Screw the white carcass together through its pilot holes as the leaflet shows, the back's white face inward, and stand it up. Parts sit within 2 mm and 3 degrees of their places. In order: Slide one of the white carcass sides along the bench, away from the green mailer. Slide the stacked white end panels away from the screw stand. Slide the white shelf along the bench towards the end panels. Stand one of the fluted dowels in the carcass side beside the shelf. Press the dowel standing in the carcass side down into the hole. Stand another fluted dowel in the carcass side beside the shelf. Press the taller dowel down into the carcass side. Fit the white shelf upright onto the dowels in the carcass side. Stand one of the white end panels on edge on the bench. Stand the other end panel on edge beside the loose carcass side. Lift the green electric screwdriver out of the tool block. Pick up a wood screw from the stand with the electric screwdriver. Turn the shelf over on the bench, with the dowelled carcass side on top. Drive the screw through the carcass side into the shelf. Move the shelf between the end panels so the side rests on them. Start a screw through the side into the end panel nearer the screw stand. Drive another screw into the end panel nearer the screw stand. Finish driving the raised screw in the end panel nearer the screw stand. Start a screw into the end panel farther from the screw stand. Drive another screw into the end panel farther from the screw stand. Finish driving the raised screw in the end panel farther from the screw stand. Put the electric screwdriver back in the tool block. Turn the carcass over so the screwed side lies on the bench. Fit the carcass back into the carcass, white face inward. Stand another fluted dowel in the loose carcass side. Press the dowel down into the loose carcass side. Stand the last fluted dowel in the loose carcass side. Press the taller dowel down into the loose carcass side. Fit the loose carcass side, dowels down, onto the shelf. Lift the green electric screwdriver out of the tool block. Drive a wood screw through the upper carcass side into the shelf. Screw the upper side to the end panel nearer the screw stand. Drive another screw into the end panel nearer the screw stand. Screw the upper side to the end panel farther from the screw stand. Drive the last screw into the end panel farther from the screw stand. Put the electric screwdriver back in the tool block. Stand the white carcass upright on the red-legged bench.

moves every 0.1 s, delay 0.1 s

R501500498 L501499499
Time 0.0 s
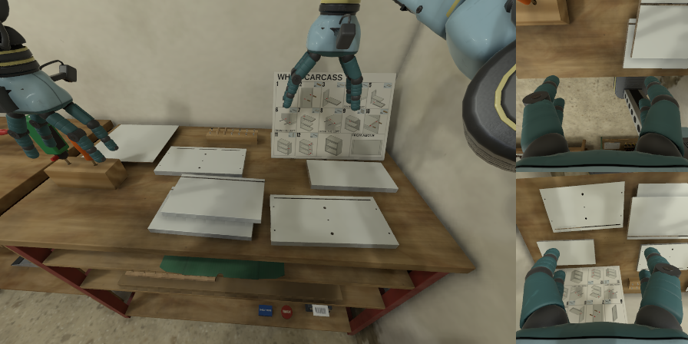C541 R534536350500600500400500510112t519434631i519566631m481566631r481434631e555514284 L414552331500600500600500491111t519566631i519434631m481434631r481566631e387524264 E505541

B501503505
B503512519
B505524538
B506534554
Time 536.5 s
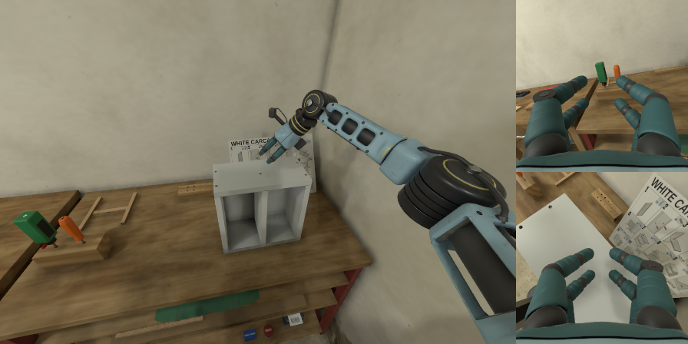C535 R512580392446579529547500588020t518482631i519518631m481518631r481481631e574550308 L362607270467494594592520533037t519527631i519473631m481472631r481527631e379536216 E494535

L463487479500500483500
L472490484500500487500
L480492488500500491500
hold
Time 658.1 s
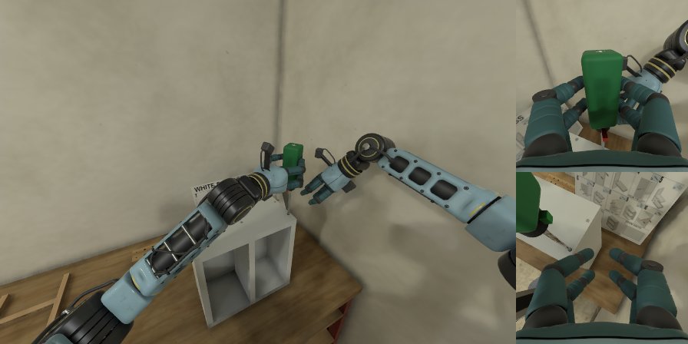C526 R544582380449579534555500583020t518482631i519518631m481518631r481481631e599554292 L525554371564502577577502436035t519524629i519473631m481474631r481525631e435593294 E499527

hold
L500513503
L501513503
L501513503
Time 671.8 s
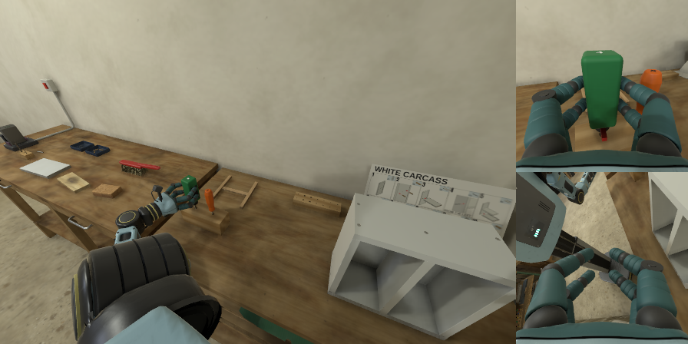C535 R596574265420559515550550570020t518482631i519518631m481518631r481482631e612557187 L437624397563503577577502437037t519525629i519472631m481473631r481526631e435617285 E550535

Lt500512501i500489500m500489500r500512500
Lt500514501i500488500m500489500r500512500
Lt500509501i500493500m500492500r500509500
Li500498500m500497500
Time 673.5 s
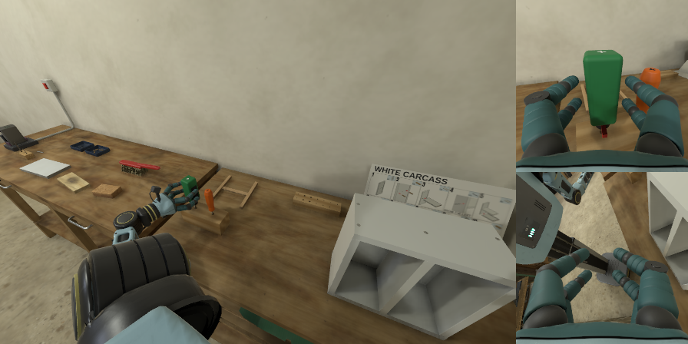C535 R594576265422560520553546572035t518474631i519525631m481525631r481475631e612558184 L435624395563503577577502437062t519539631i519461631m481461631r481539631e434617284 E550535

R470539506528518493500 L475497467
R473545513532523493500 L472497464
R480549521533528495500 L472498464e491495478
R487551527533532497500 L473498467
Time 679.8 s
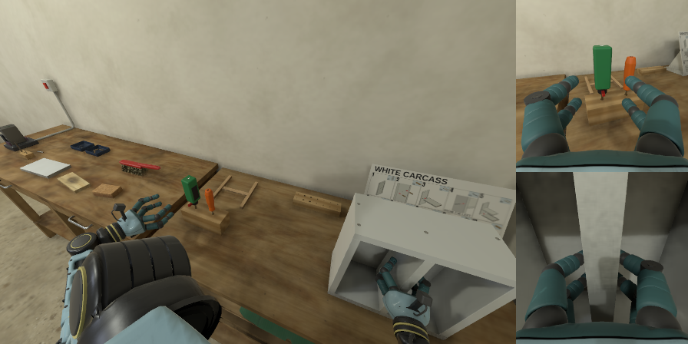C535 R598629322539500592592500461019t518482631i519517631m481517631r481483631e589608198 L419623375563503577577502437062t519539631i519461631m481461631r481539631e430614272 E550535

Rt500504500i500501500m500501500r500501500
Rt500508497i500487495m500487495r500514495
Rt500524487i500463477m500463477r500537477
Rt500535474i500450453m500450453r500549454
Rt500537471i500449446m500449446r500550447
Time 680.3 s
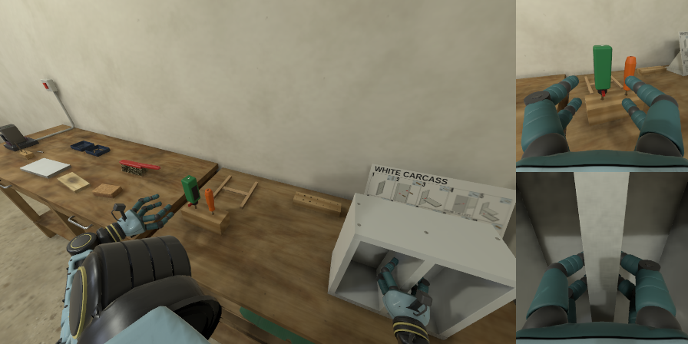C535 R598629322539500592592500461011t518487630i519514631m481514631r481487631e589608198 L419623375563503577577502437062t519539631i519461631m481461631r481539631e430614271 E550535

hold
Ri500450447m500450447
R500500498500500500500t500536473
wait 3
R499495496
R498490495
R498484494501500502500
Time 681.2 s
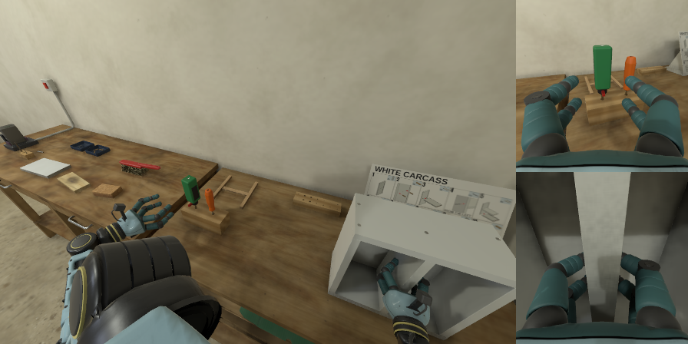C535 R598629321539501592592500461010t518487629i519514631m481514631r481487631e589608198 L419623375563503577577502437062t519539631i519461631m481461631r481539631e430614271 E550535

R497477493502500504500
R496468493505500508500 L498498496501500500500
R495462495508500514500
R494462498511500519500 L497499497
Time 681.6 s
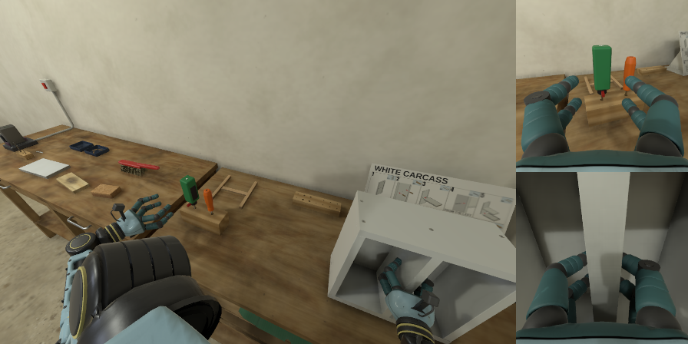C535 R596625319539502592592506461010t518487629i519514631m481514631r481488630e589607195 L418623374563503577577502437062t519539631i519461631m481461631r481539631e429614270 E550535

R495459499512500523500
R495464500513500526500
R496467500513500527500 L500499498
R496475499514500528500
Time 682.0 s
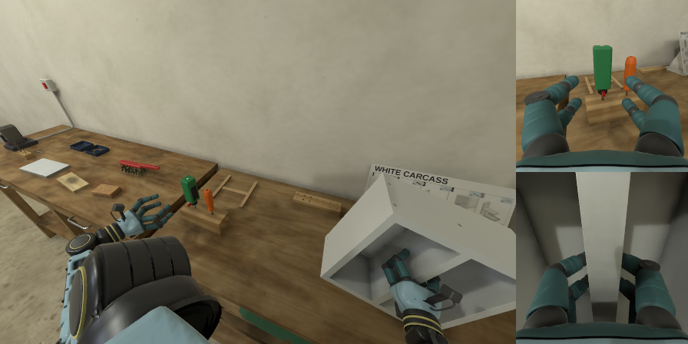C535 R595615320539502592587532463010t518487629i519514631m481514631r481488630e590606194 L418623374563503577577502437062t519539631i519461631m481461631r481539631e429614271 E550535

R496479498514500528500
R496484498514500528500
R496488499514500528500
R495493500513500528500
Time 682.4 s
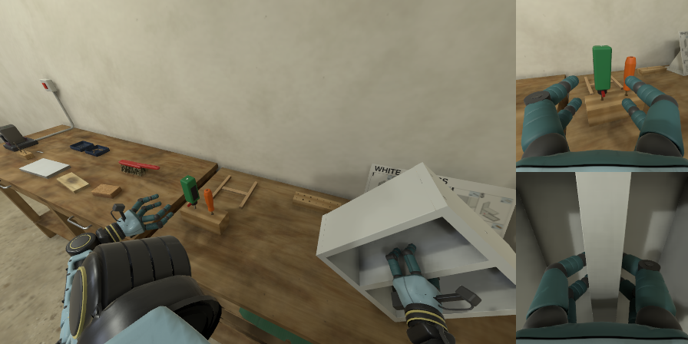C535 R595611320538502592572562469010t518488629i519514631m481514631r481488630e588608194 L418623374563503577577502437062t519539631i519461631m481461631r481539631e429614271 E550535

R494496500513501528500
R493501500513501528500
R491505500513501528500
R489509501513501527500
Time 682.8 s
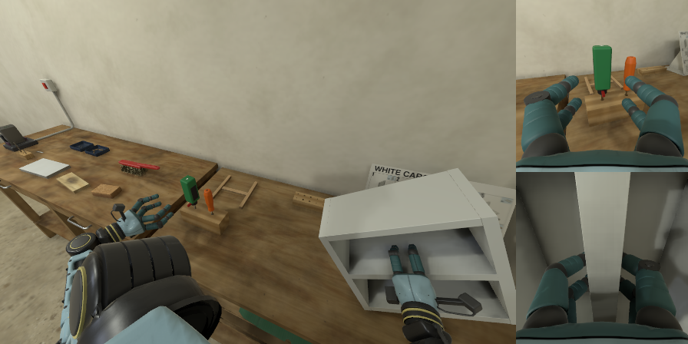C535 R593611321539502592549585478010t518488629i519514631m481515631r481488630e583612194 L418623374563503577577502437062t519539631i519461631m481461631r481539631e429614270 E550535

R488512501513501527500
R487515502513501525500
R486516502512501523500
R486515502510501520500
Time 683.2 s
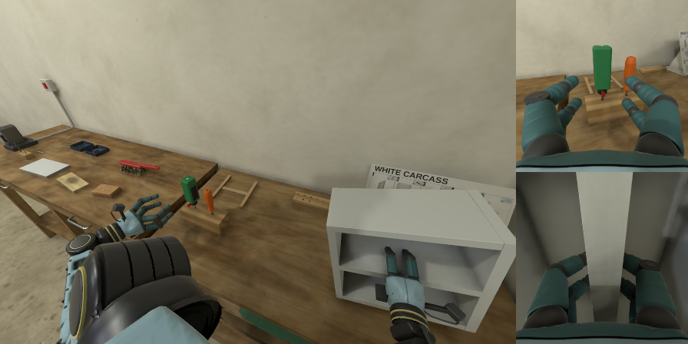C535 R590617322539502592522597489010t518488629i519515631m481515631r481489630e574617194 L418623374563503577577502437062t519539631i519461631m481461631r481539631e429614271 E550535

R488512501508501517500
R490508500507500513500
R492504499505500509500
R495501499504500505500
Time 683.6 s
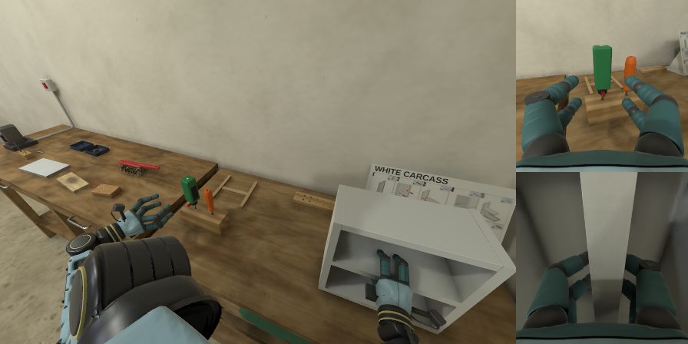C535 R587622323540502592503600497010t518489629i519515631m481516631r481489630e566621196 L419623374563503577577502437062t519539631i519461631m481461631r481539631e429614270 E550535

hold
R498495498
hold
hold
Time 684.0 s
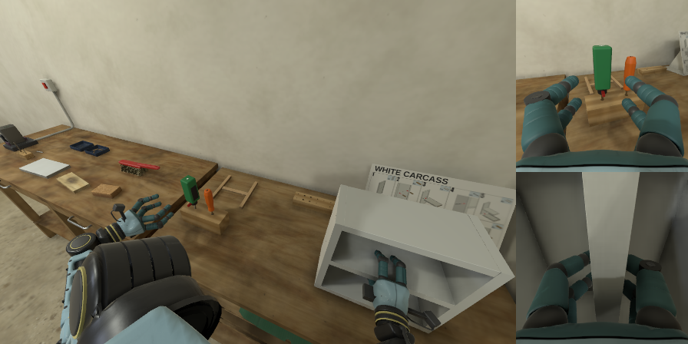C535 R587624324540502592499600498010t518489629i519516631m481516631r481490630e563622196 L419623374563503577577502437062t519539631i519461631m481461631r481539631e429614270 E550535

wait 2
R499497497
R499501497501500500500
R499505497
R498506497
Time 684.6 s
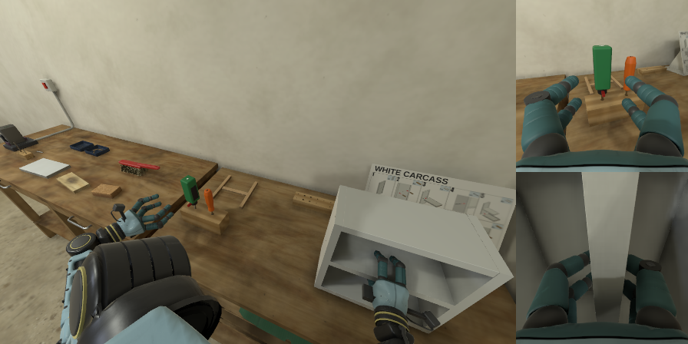C535 R587624324540502592499600498010t518489629i519516631m481516631r481490630e563622196 L419623374563503577577502437062t519539631i519461631m481461631r481539631e429614270 E550535

R498505498
R498504498
hold
R499498497
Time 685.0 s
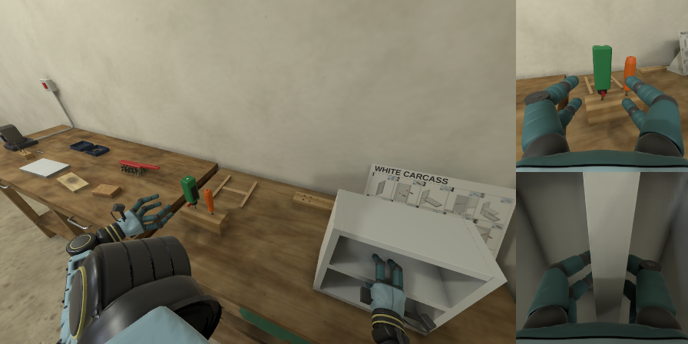C535 R586628324540502592499600498010t518489629i519516631m481516631r481490630e561623196 L419623374563503577577502437062t519539631i519461631m481461631r481539631e429614270 E550535

hold
hold
hold
R499499497t501527482i500454464m500454464r500541465
Rt500510495i500481492m500481492r500517492
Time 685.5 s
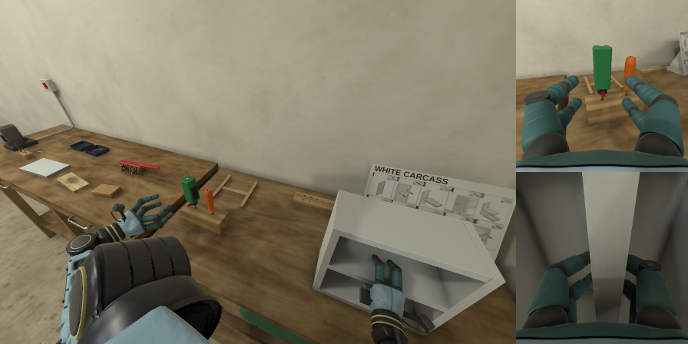C535 R587629324540502592499600498010t518489629i519516631m481516631r481490630e561623197 L419623374563503577577502437062t519539631i519461631m481461631r481539631e430614271 E550535

Rt500499500i500501500m500501500r500499500
Rt500497500i500503500m500503500r500497500
Rt500495500i500504500m500504500r500495500
Rt500485501i500510499m500510499r500483500
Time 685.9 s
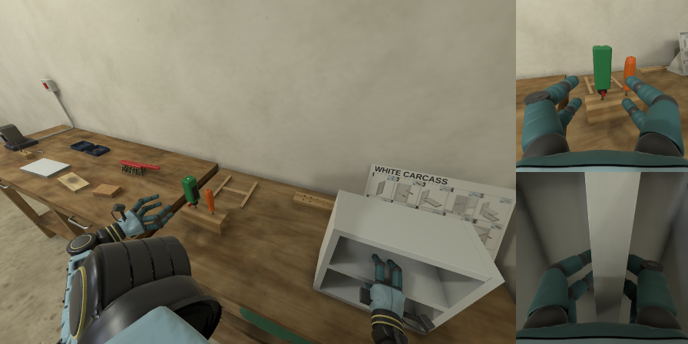C535 R587628324540501592499600499016t518488629i519519631m481520632r481488630e561623197 L419623375563503577577502437062t519539631i519461631m481461631r481539631e430614271 E550535

Rt500487502i500511499m500511499r500486501
Ri500508500m500507500
Rt500496501i500502500m500502500
Rr500498500
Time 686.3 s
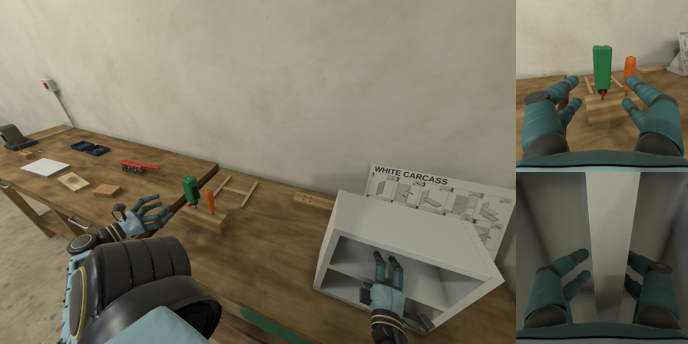C535 R587628324540501592499600499039t518474631i519529631m481529631r481474631e561623198 L419624375563503577577502437062t519539631i519461631m481461631r481539631e430614272 E550535

hold
Rm500499500
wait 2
R498499493
R495499487
R491499478
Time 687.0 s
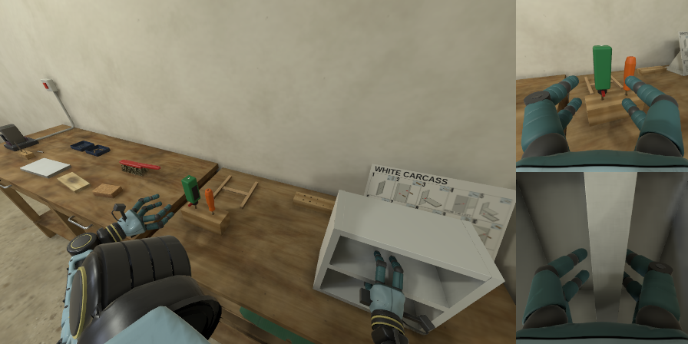C535 R587628324540501592499600499040t518473631i519529631m481528631r481472631e561623197 L419623375563503577577502437062t519539631i519461631m481461631r481539631e430614271 E550535

R488499470
R485499462
R483499456
R481498453
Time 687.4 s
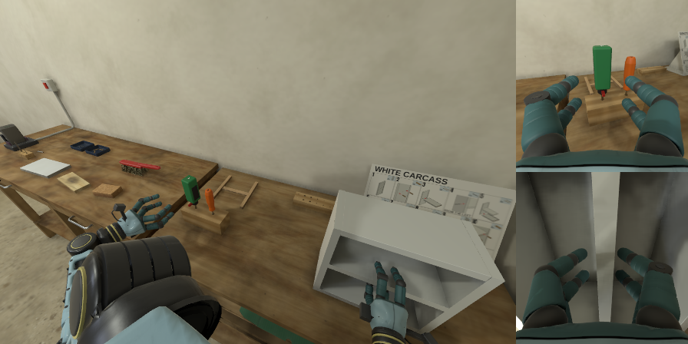C535 R583628315540501592499600499040t518473631i519529631m481528631r481472631e560624189 L419623375563503577577502437062t519539631i519461631m481461631r481539631e430614272 E550535

R480498451
R480498451
R480499452
R481499454
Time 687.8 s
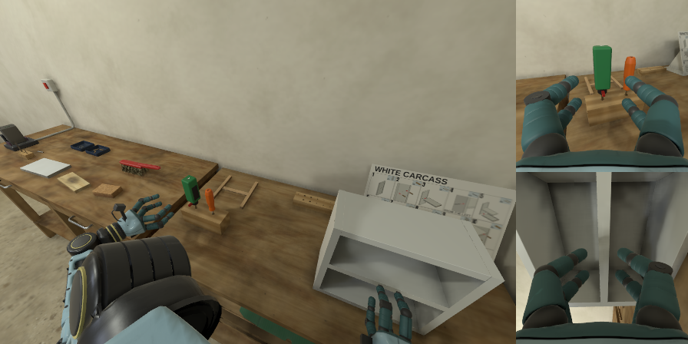C535 R577628300540502592499600499040t518473631i519529631m481528631r481472631e558623175 L419623375563503577577502437062t519539631i519461631m481461631r481539631e430614272 E550535

R483499458
R485499464
R488499470
R491500477
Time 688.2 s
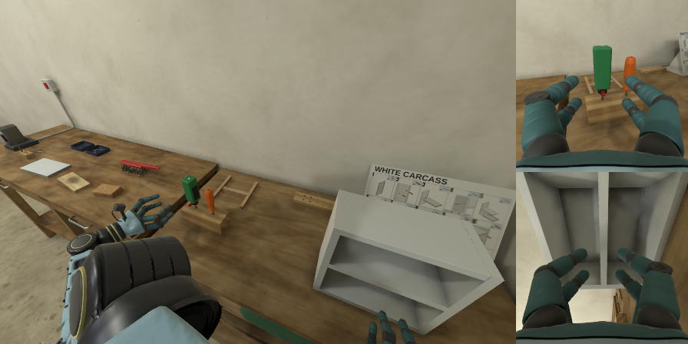C535 R571628287540501592499600499040t518473631i519529631m481528631r481472631e555620162 L419623375563503577577502437062t519539631i519461631m481461631r481539631e430614272 E550535

R494499483
hold
R499500495
R500500498
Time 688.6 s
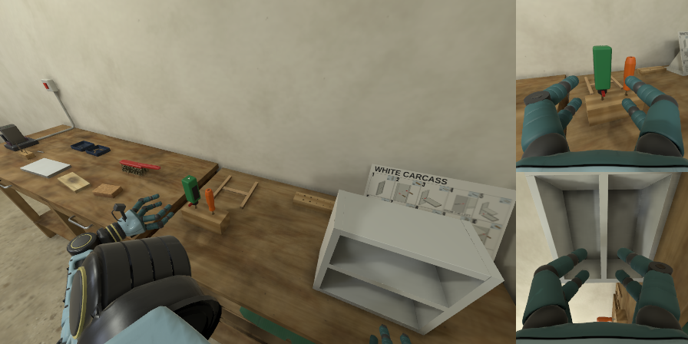C535 R569628282540501592499600499040t518473631i519529631m481528631r481472631e555617157 L419623375563503577577502437062t519539631i519461631m481461631r481539631e430614272 E550535

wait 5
R502500500
hold
hold
hold
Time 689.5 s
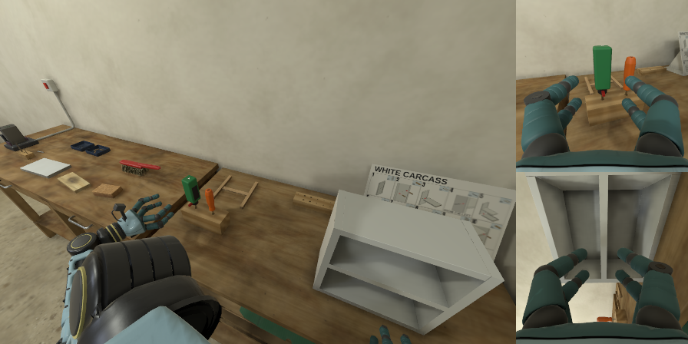C535 R569628282540501592499600499040t518473631i519529631m481528631r481472631e555617156 L419623375563503577577502437062t519539631i519461631m481461631r481539631e430614272 E550535

hold
hold
hold
hold
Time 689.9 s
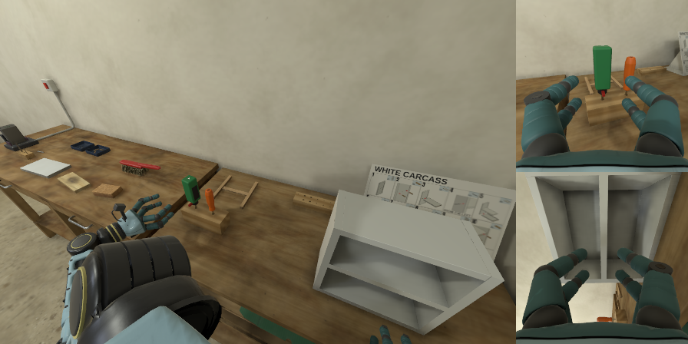C535 R569628282540501592499600499040t518473631i519529631m481528631r481472631e555617156 L419623375563503577577502437062t519539631i519461631m481461631r481539631e430614272 E550535

hold
hold
hold
hold
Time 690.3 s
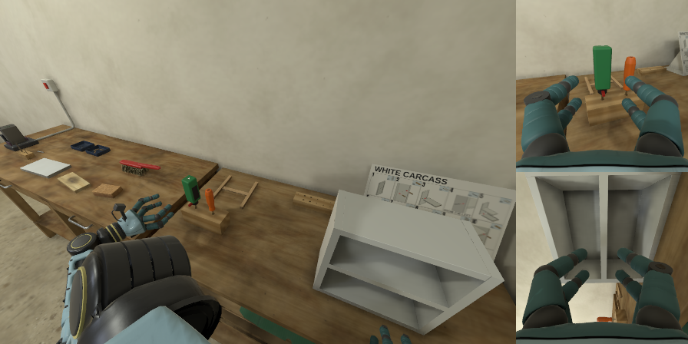C535 R569628282540501592499600499040t518473631i519529631m481528631r481472631e555617156 L419623375563503577577502437062t519539631i519461631m481461631r481539631e430614272 E550535

done
